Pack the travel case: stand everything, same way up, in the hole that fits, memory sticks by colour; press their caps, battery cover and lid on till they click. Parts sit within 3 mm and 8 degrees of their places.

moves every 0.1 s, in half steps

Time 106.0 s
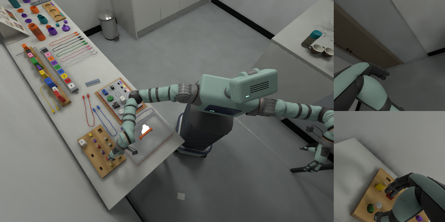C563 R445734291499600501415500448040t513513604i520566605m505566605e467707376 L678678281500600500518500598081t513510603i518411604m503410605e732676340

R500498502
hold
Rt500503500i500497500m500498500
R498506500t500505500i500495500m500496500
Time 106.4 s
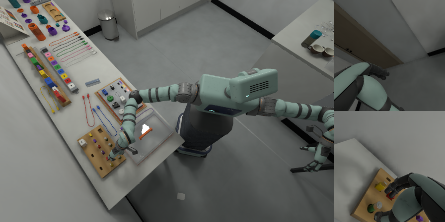C563 R445734291499600500415500448038t513514604i520564605m505565605e467708376 L678678281500600500518500598081t513510603i518411604m503410605e732676340

R496514501500498498500i500495500m500496500
R497522503t500504500i500495500m500496500
R499524502t500503500i500495500m500496500
R500520502t500503500i500495500m500496500
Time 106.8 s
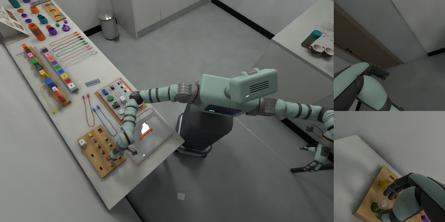C563 R444740291500600500415500447027t513519604i520558606m505560605e468710377 L678678281500600500518500598081t513510603i518411604m503410605e732676340

R502514501t500503500i500494500m500496500
Rt500503500i500494500m500496500
R500498502t500504500i500494499m500496500
Ri500494499m500496500
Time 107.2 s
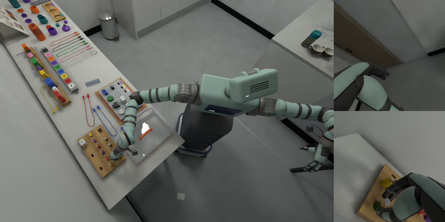C563 R444741291500600500415500447018t513522604i520551605m505555605e468711377 L678678281500600500518500598081t513510603i518411604m503410605e732676340

Rt500504500i500495500m500496500
Rt500504500m500496500
Rt500504500i500496500m500496500
Rt500504500i500495500m500496500
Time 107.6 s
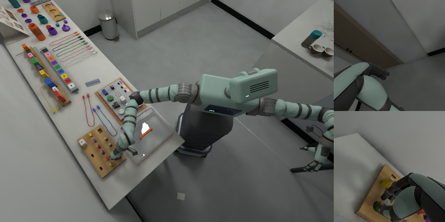C563 R444741291500600500415500447010t513526604i520547606m505550605e468711377 L678678281500600500518500598081t513510603i518411604m503410605e732676340

Rt500499500i500497500m500496500
R500498502t500499500i500500499m500495500
Rt500504499i499498499m500499500
R500492502t501510498i499497499m500499499
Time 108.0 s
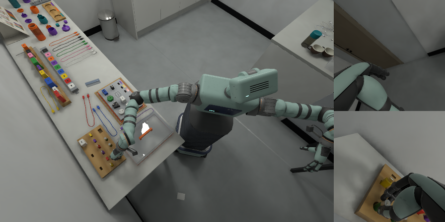C563 R444741291500600500415500447008t513525605i520545605m505548606e468712377 L678678281500600500518500598081t513510603i518411604m503410605e732676340

R501464504t501511497i499496499
R502430510t501509498m500498498
R508408535500494500500i499495498m500496498e489458525
R513402563500488500500t500507498m500495498e495466548
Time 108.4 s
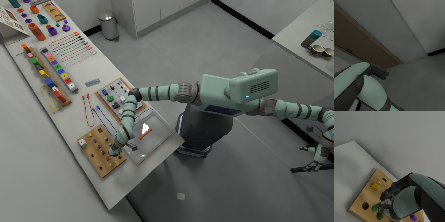C563 R445726296500600500417500444006t513528604i520545605m505549605e467705379 L678678281500600500518500598081t513510603i518411604m503410605e732676340

R517422590500482500500t500508498i499494498e506494570
R520446612500476500500t501510497e521522588
R521470624502474500500m499494497e534546593
R522486628502474500500e546554590
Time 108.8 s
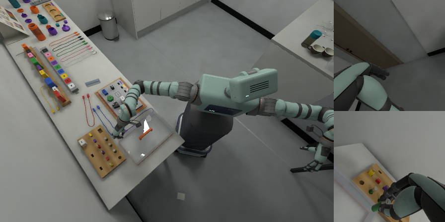C563 R450716320500600499428499430005t513528604i521544605m505549605e471709397 L678678281500600500518500598081t513510603i518411604m503410605e732676340

R522500628502474500500t501510497e557556587
R522506630504474499500e565552585
R522512630504474499500e574550579
R522518628502474500500e580546571
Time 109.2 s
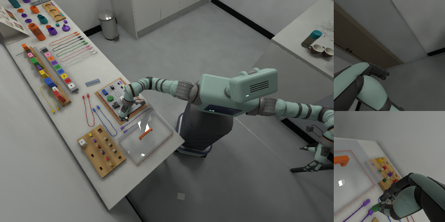C563 R455718347500600499444499417005t513528604i521543605m505548605e486722416 L678678281500600500518500598081t513510603i518411604m503410605e732676340

R522522628502474500500e587542566
R524528628502474500500e589534557
R523532624502476500500e590528549
R521538616501478498500e583522538
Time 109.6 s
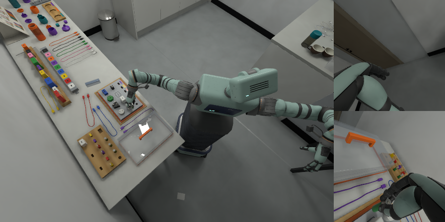C563 R460725374499600499460499408005t513528604i521543605m505548605e506731428 L678678281500600500518500598081t513510603i518411604m503410605e732676339

R516540593501482498500e567520521
R511538563502486500500e547518507
R506524534e525510502
hold
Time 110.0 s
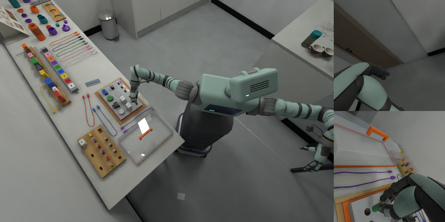C563 R462731386500600499468499405005t513528604i521543605m505548605e517735430 L678678281500600500518500598081t513510603i518411604m503410605e732676340

Rt501509498i498497499m500495498
R500498500502500500500t501507498i499497499m500496498
R500500502501500498500
R499506502504500491500
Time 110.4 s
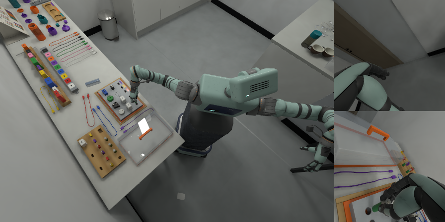C563 R462732386501600500468501405006t513528604i521544605m505549605e517735431 L678678281500600500518500598081t513510603i518411604m503410605e732676340

R499514502507500486500
R500518502506500490500
R500518502
R500516502
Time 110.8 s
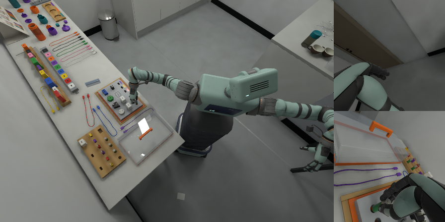C563 R462736386507600504468506405006t513528604i521544605m505549605e516734431 L678678281500600500518500598081t513510603i518411604m503410605e732676340

R500516502
R500516502e507518486
R500516500e505518485
R500516500e507516488
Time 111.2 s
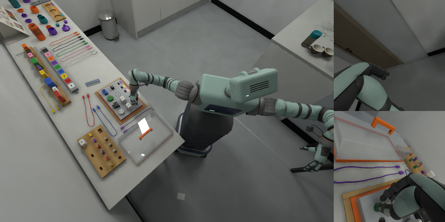C563 R462740386507600504468506405006t513528604i521544605m505549605e518738428 L678678281500600500518500598081t513510603i518411604m503410605e732676340

R500514502e506512490
R500508502e504508493
Re501502498
hold
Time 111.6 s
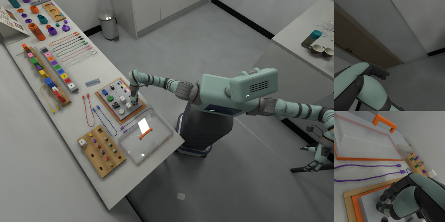C563 R463742386507600504468506405005t513528604i521544605m505549605e519739427 L678678281500600500518500598081t513510603i518411604m503410605e732676340

hold
hold
R499496502t500505499i499497499m500497499
Rt500502500i500499500m500499500
R501496504t500499500i500501500m500501500
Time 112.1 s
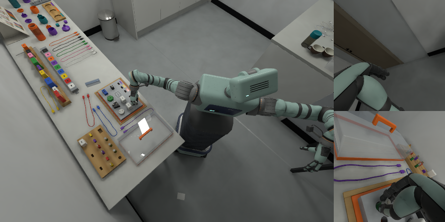C563 R462742386507600504468506405006t513527605i521544606m505549605e519739427 L678678281500600500518500598081t513510603i518411604m503410605e732676340

R501494504t500499500i500502500m500501500
R501494504t500498500i500502500m500502500
R500488502t500498500i500503500m500502500
R498464490500504500500t500495500i500507500m500506500
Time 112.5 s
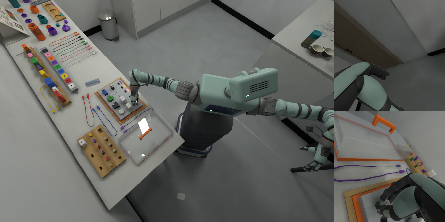C563 R463741386507600504468506405011t513525605i521546606m505551605e519738428 L678678281500600500518500598081t513510603i518411604m503410605e732676340

R492438473500510500500t500490500i500515500m500511500e461462517
R482430441498522500500t500487500i500518500m500514500e438464500
R473438410499532502500t500491500i499514500m500510500e424468481
R466456391499538502500t500496500e418474464
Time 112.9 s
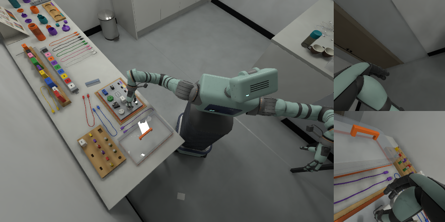C563 R459727374507600503454506411037t513514605i521563606m505564605e506730429 L678678281500600500518500598081t513510603i518411604m503410605e732676340

R464470381499542504500i499502500e416478450
R465482379499542504500e418478439
R465490377497542505500e420474430
R463496379497544507500e425468425
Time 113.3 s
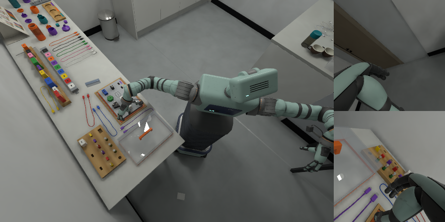C563 R451723347506600501429505430040t513513605i520566606m505566605e487723417 L678678281500600500518500598081t513510603i518411604m503410605e732676339

R463502379499544506500e427458417
R465506379499542504500e433452409
R465514377499542504500e441450399
R465522379499542504500e451446396
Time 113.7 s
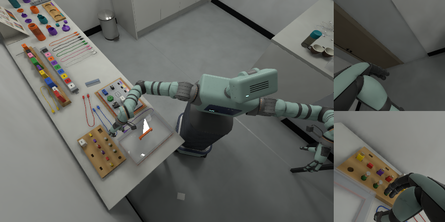C563 R442726320503600501410504457040t513513605i520565606m505566605e472712397 L678678281500600500518500598081t513510603i518411604m503410605e732676340

R468530388499540506500e465456393
R477536419499530506500
R484536450497518503500
R493522477496508501500
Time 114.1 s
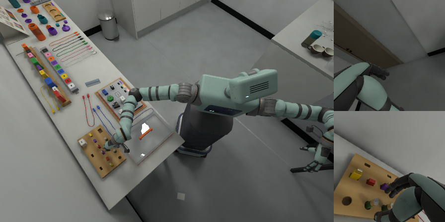C563 R437734301501600501402501479040t513513605i520565606m505566605e467706379 L678678280500600500518500598081t513510603i518411604m503410605e732677340

R499508496
R502500501
hold
Rt500504500i500497500m501497500
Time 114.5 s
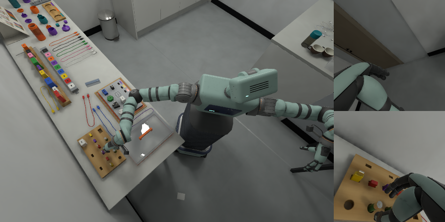C563 R436735300501600500402501479040t513513605i520565606m505566605e467707378 L678678281500600500518500598081t513510603i518411604m503410605e732677340

R500506502500500502500t500506500i500494500m501495500
R499514502m500495500
R499518502t500506500i500494500m500495500
R500522502t500505500i500494500m500495500
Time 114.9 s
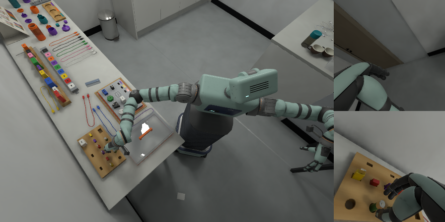C563 R436738300500600501402500479028t513519605i520559606m505560605e468709378 L678678281500600500518500598081t513510603i518411604m503410605e732677340

R500518502t500505500i500494500m500495500
R500512502t500505500i500494500m500495500
Rt500505500i500494500m500495500
Rt500506500i500494500m500495500
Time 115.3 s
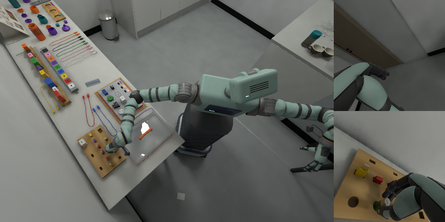C563 R436742300500600501402500479016t513525605i520552606m505554605e468710379 L678678281500600500518500598081t513510603i518411604m503410605e732677340

Rt500506500i500494500m500495500
Rt500506500i500493500m500495500
Rt500501499i500498499m500495500
Rt500505498i499497498m500499499
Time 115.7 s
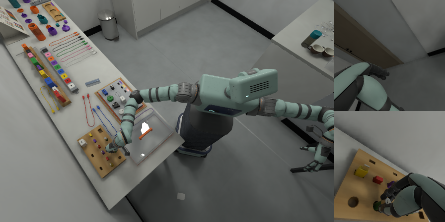C563 R436741300500600501402500479008t513528606i520547606m506550606e468710379 L678678281500600500518500598081t513510603i518411604m503410605e732677340

Rt501510497i499496498m500498498
Rt501514495i499495498m500497497
Rt502514496i499494498m499495498
Rt501512496m499494498
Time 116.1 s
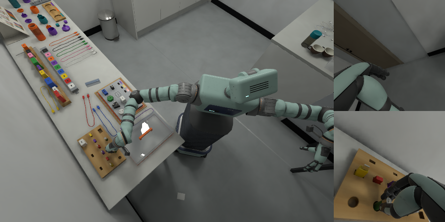C563 R436741300500600501402500479006t513530604i520547606m506551605e468710379 L678678281500600500518500598081t513510603i518411604m503410605e732677340

R502492501
R502464501t501510497i498494498m500493497
R501430506
R507408529500496500500
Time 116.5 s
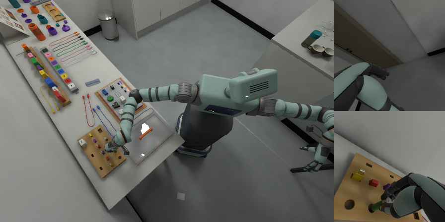C563 R436734300500600500402500479006t513530604i520547605m505550605e467706378 L678678281500600500518500598081t513510603i518411604m503410605e732677340

R514404558500488500500e496466546
R523424587500480500500e511504571
R526452611500476500500e524536587
R527474623502476500500e538556592
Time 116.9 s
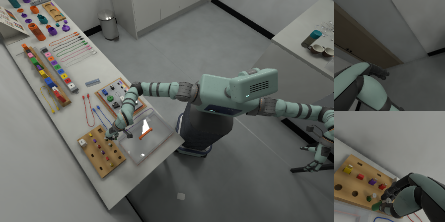C563 R441718318499600499406499466006t513530605i520547605m505550605e469707393 L678678281500600500518500598081t513510603i518411604m503410605e732676340

R528486627502474500500
R528494627502474500500
R528502627502474500500e570560580
R530508627502474500500e578562568
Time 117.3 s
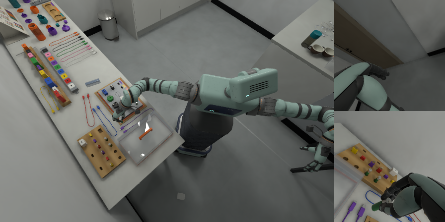C563 R447717345499600499414499448006t513530605i520547605m505550605e483721412 L678678281500600500518500598081t513510603i518411604m503410605e732676340

R530514627504474499500e582554561
R530518627503474497500e587548554
R530522627501474498500e589542545
R527530623502474500500e588540535
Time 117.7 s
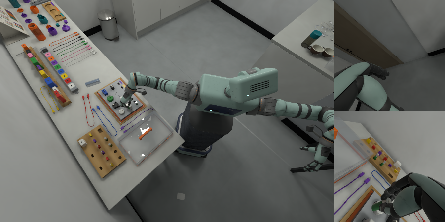C563 R454721372499600499426499432006t513530605i520547605m505550605e502733423 L678678281500600500518500598081t513510603i518411604m503410605e732676340

R525538615502476500500e582534524
R521544588501482498500e565532507
R513544555501488498500
R506528527
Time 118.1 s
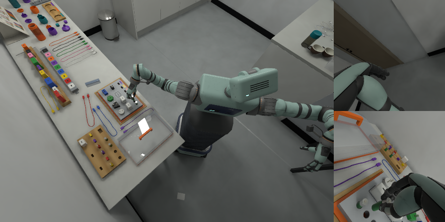C563 R458730391500600499437499422006t513530605i520547605m505550605e516740424 L678678281500600500518500598081t513510603i518411604m503410605e732676340

hold
hold
hold
R498508500502498500500
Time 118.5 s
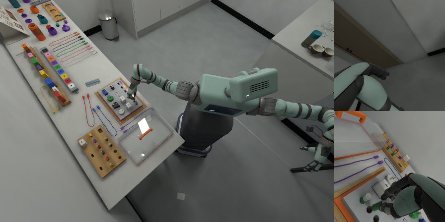C563 R458731392500600500437500422006t513530605i520547605m505550605e517741425 L678678281500600500518500598081t513510603i518411604m503410605e732676340

R498518499501498498500
R498520500
R498520500
R500518500e511510493
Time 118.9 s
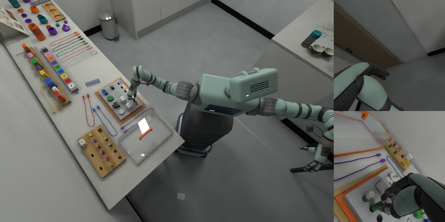C563 R458736391501600500438501422006t513530605i520547605m505550605e518744422 L678678281500600500518500598081t513510603i518411604m503410605e732676340

R500514502e512506499
R500514502
R500516502
R500516502
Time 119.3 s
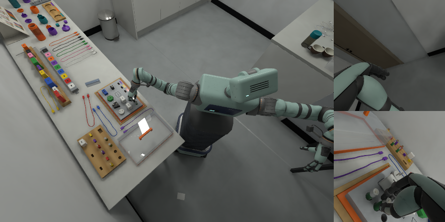C563 R458740391501600500438501422006t513530605i520547605m505550605e521746420 L678678281500600500518500598081t513510603i518411604m503410605e732676339

R500514502
R500508502
hold
hold
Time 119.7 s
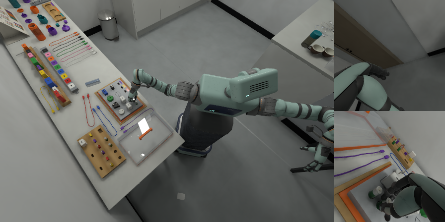C563 R458742391501600500438501422006t513530605i520546605m505550605e522747418 L678678281500600500518500598081t513510603i518411604m503410605e732676339

Rt500506498i500497499m500497498
R499496502t500501500i500499500m500499500
Rt500499500i500501500m500501500
R500494502t500498500i499502500m500502500
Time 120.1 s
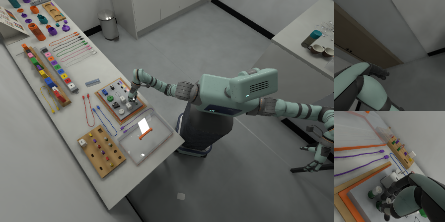C563 R458742391501600501438501422008t512529605i520547606m505551605e522747419 L678678281500600500518500598081t513510603i518411604m503410605e732676339

Rt500498500i499503500m500502500
R500490502t500498500i500503500m500503500
R500472498500502500500t500492500i500510500m500508500
R496454491500504500500t500488500i500514500m500513500e475470526
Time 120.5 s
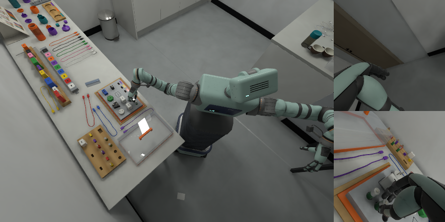C563 R458739391501600501437501422015t512525605i520552606m505555605e521745421 L678678281500600500518500598081t513510603i518411604m503410605e732676339

R485446464500514500500t500488500i500514500m500512500e457468518
R476448434500524500500m500506500e440468506
R465456405500534500500e425470487
R459468386498542500500e415468469
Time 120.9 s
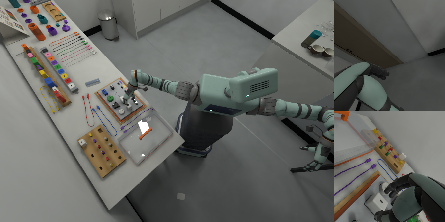C563 R453729378502600501425502434039t512514605i520565606m505566605e508737423 L678678281500600500518500598081t513510603i518411604m503410605e732676340

R457478379499544502500e410466457
R457484377499544502500e406458448
R457490377499546502500e407450438
R457494377499546502500e411440426
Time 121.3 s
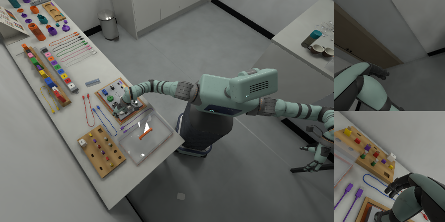C563 R443726350502600501407502463039t512514605i520565606m505566605e487727412 L678678281500600500518500598081t513510603i518411604m503410605e732676339

R457500377499546502500e418438414
R457506377499546502500e429438400
R457514379497544503500e443442390
R459520386497542503500e459452388
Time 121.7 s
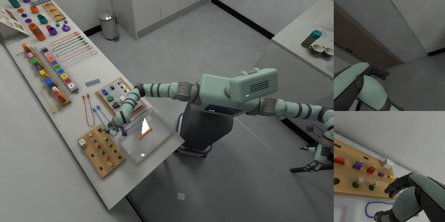C563 R433728323501600501400501497039t512514605i520565606m505566605e471712391 L678678281500600500518500598081t513510603i518411604m503410605e732676340

R470530415499532502500
R481534447499520502500
R492522475
R499506494496502501500
